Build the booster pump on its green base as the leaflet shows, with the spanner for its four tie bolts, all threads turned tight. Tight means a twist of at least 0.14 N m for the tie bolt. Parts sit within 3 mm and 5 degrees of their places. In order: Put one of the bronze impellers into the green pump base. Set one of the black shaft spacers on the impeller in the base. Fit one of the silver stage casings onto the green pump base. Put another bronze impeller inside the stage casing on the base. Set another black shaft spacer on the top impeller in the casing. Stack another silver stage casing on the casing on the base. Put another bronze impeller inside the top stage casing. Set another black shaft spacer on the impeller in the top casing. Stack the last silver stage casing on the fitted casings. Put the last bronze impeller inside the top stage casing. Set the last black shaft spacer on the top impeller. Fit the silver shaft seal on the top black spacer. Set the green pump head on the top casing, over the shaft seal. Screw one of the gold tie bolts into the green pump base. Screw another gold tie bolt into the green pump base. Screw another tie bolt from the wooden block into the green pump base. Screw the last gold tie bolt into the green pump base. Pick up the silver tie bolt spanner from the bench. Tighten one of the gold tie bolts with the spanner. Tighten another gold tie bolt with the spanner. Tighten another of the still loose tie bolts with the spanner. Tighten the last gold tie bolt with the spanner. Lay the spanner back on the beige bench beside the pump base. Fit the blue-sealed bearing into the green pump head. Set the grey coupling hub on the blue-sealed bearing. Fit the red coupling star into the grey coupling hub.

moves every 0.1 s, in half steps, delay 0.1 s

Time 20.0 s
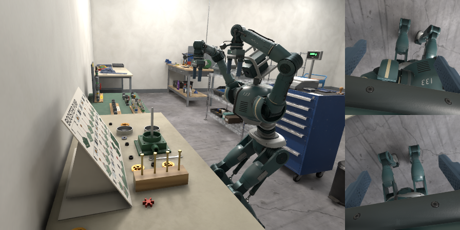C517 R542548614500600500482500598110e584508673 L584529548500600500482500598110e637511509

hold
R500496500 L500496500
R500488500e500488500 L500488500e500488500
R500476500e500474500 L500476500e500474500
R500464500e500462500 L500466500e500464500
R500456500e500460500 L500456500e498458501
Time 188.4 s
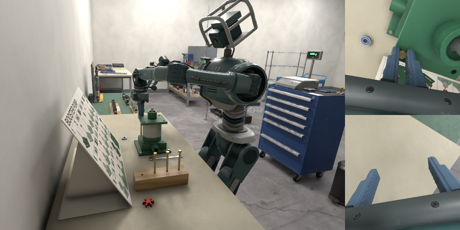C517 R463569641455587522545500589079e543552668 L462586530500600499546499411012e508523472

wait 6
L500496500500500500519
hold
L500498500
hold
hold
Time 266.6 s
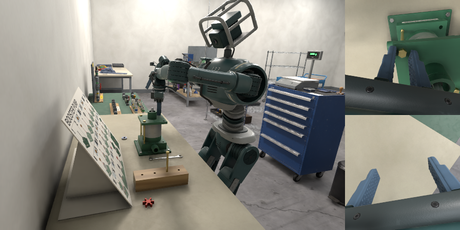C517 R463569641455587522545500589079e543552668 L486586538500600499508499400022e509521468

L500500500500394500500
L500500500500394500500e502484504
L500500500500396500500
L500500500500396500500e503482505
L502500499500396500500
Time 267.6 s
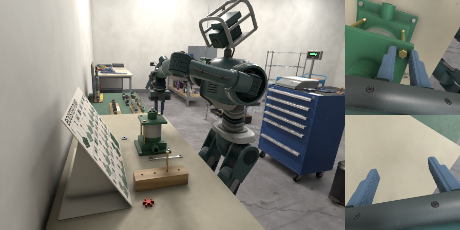C517 R463569641455587522545500589079e543552668 L486586538499600499589501545022e510514470

L500500500500396500500e504480507
L500500500500394500500
L500500500500394500500e505478511
L499500498500396500500
L500500500500396500500e507476510
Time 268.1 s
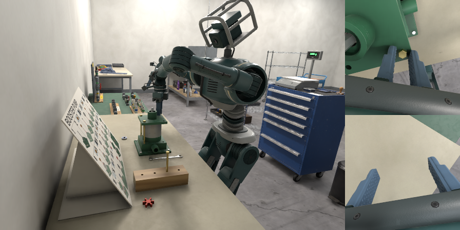C517 R463569641455587522546500589079e543552668 L486586537499600499512501599022e511509472

L500500500500396500500
L500500500500394500500
L500500500500396500500e508476512
L500500500500408500500
L500500500500424500500
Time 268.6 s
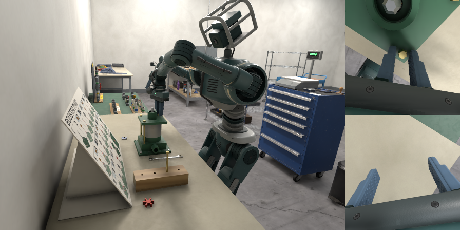C517 R463569641455587522545500589079e543552668 L485586537499600499426500567022e513503475

L500500500500456500500
hold
hold
L500500500500500500478
hold
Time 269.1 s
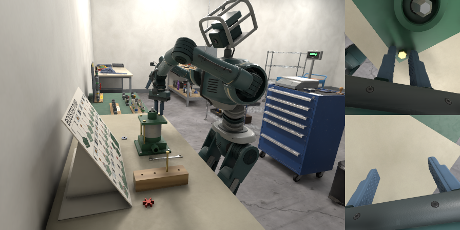C517 R463569641455587522545500589079e543552668 L485586538499600499410500544022e514501476

hold
hold
L500500500500506500500
L500500500500530500500e499502498
L500500500500558500500
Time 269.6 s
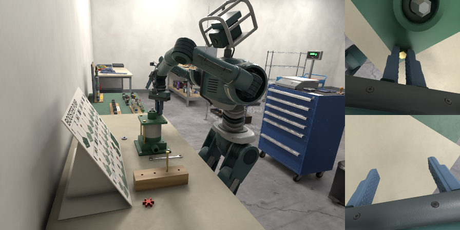C517 R463569641455587522545500589079e543552668 L486586537499600499412500548012e514501476

L500500500502580499500
L500500500502592499500e494522487
L500500500500600500500
L500500500500600500500
L502500499500600500500e493522490
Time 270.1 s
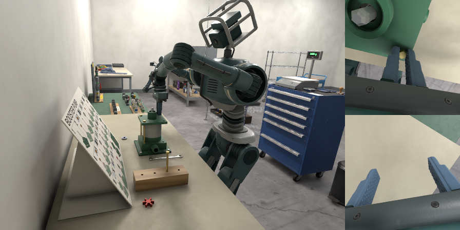C517 R463569641455587522545500589079e543552668 L485586538499600499474501596012e512506473

L502500499500600500500
L502500499500600500500e496514493
L502500499500600500500
L502500499500600500500
L502500499500600500500e496516493
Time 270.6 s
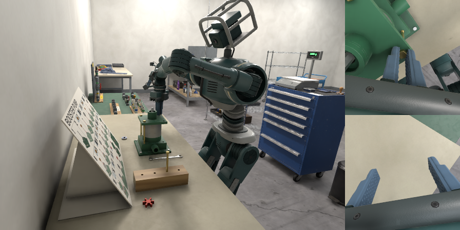C517 R463569641455587522545500589079e543552668 L485586538499600499562501579012e511511471

L502500499499600498500
L501500497499600498500
L501500497500600500500e498512496
L499500498500600500500
L499500498500600500500
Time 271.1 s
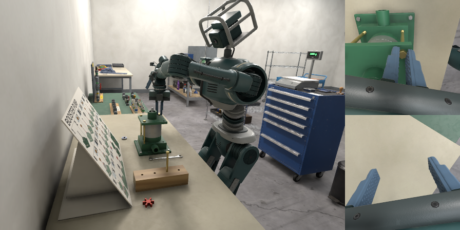C517 R463569641455587522545500589079e543552668 L486586538499600499600501497012e510516469

L499500498500598500500e498512496
L499500498500588500500
L499500498500572500500
L499500498500542500500
hold
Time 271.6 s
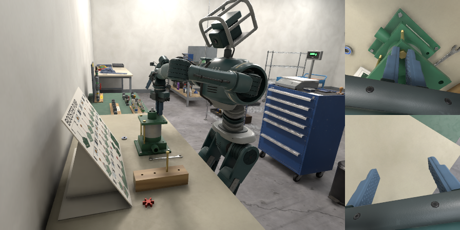C517 R463569641455587522545500589079e543552668 L486586538499600499569500428012e509519468

hold
hold
L499500498500500500519
hold
hold
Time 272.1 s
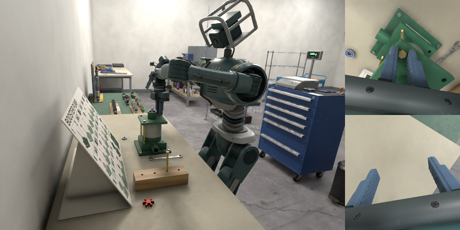C517 R463569641455587522545500589079e543552668 L486586537499600499567500426021e509519468

hold
hold
hold
L500490500
L501472497500498500500
L503454483500490500500e510468484
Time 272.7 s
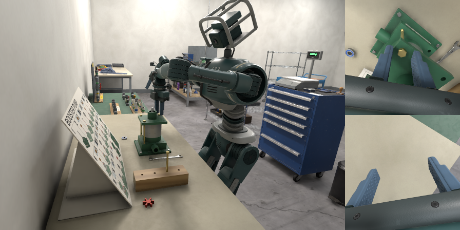C517 R463569641455587522545500589079e543552668 L486585537499600499567500426031e509519468

L508440462500476500500
L512440438500460500500
L515456417500446500500
L517478404499438498500e542476417
L520500401499434498500e546486417
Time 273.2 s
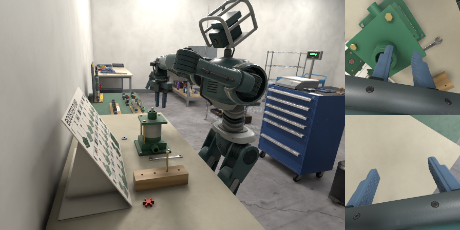C517 R463569641455587522545501589079e543552668 L489571522499600499588501453031e515510456

L518510402500434500500e550496417
L517514400500434500500e555500422
L519514399499434498500e559502426
L519514399499434498500e565506428
L517514400500434500500e569508432
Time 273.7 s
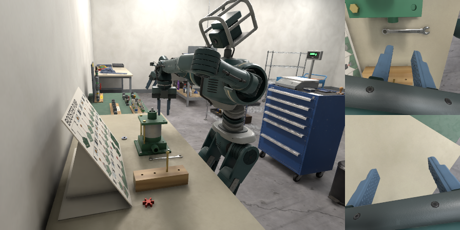C517 R463569641455587522545501589079e543552668 L494574495500600500599500513031e530509434

L517514400500432500500e572510438
L520514401499434498500e572512447
L519514399497434499500e573514453
L517514400497434499500e574516457
L517512400500434500500
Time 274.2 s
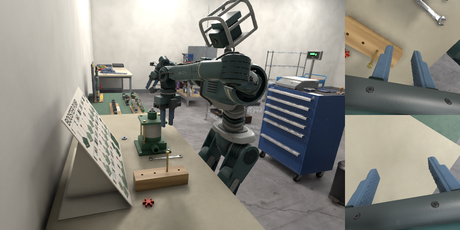C517 R463569641455587522545501589079e543552668 L500578468500600499572500569031e550512417

L517512400500434500500
L518512406500438500500
L514510424499450498500
L511508445499464498500
L505506469498480501500
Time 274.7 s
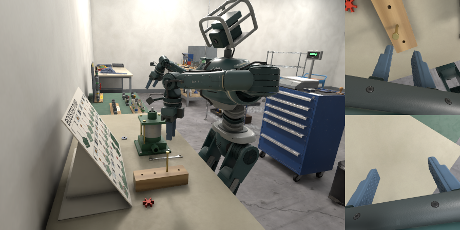C517 R463569641455587522545501589079e543552668 L505581444500600500526500597031e569518409

L503502487498492501500
hold
hold
L498500501
L496506502
L494518501
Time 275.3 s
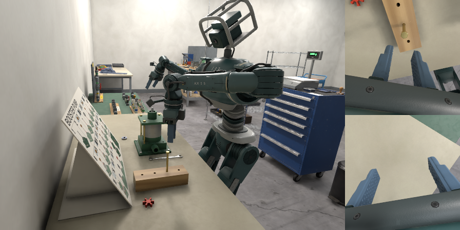C517 R463569641455587522545500589079e543552668 L505582442500600500520500598031e571519408

L490530503e486500503
L487542504e481504503
L486544503e481506503
L492538502
L496528502
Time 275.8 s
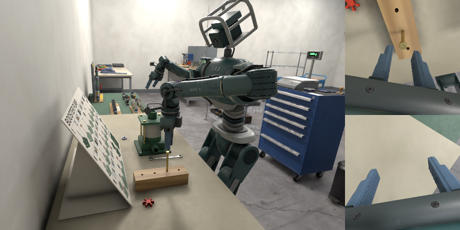C517 R463569641455587522545500589079e543552668 L502590442500600500520500598031e567520409

L498522501
L500516500
hold
hold
hold
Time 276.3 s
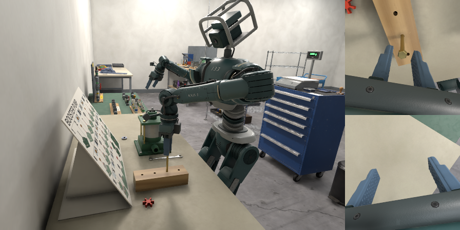C517 R463569641455587522545500589079e543552668 L502596443500600500520500598031e566522409

L500498500500500500469
hold
hold
hold
hold
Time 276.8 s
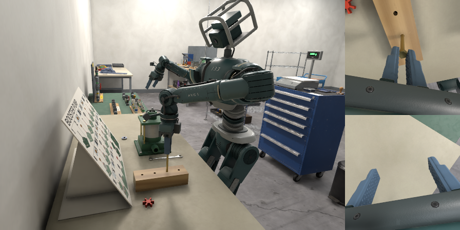C517 R463569641455587522545500589079e543552668 L502595443500600500520500598013e566522409

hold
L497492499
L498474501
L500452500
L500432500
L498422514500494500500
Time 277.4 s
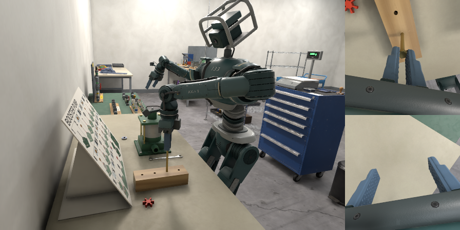C517 R463569641455587522545500589079e543552668 L502590443500600500520500598012e567520409

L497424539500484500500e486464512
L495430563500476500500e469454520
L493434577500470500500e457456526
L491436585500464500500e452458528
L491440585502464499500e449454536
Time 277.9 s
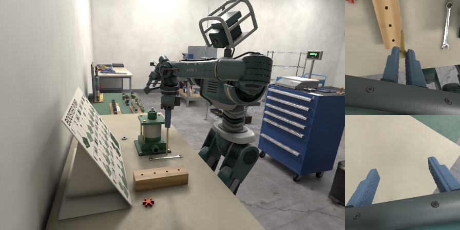C517 R463569641455587522546500589079e543552668 L500570455500600499503501600012e562511413

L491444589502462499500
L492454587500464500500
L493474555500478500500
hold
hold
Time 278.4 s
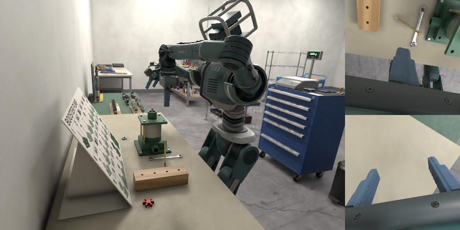C517 R463569641455587522546500589079e543552668 L498557476500600499474501596000e550500422

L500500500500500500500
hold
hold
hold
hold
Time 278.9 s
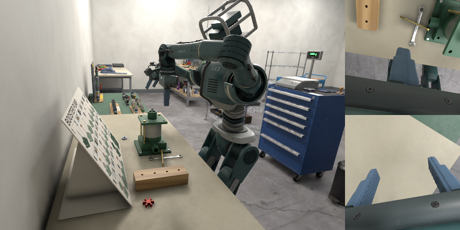C517 R463569641455587522545500589079e543552668 L498557476500600499473501596000e549500423

hold
L500518500500514500530
L499536503500532500500
L498556505500548500500
L496568506500558500500
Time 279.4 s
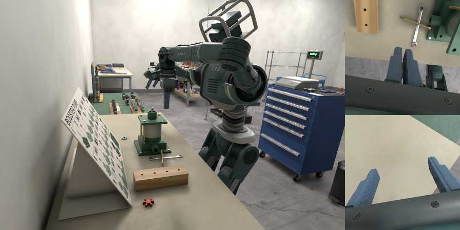C517 R463569641455587522545500589079e543552668 L498561476500600499484501599010e548502422

L497574508500564500500e482534495
L497574508500564500500e479532502
L497574508500564500500e480532501
L497576508500564500500
L496574506501564502500
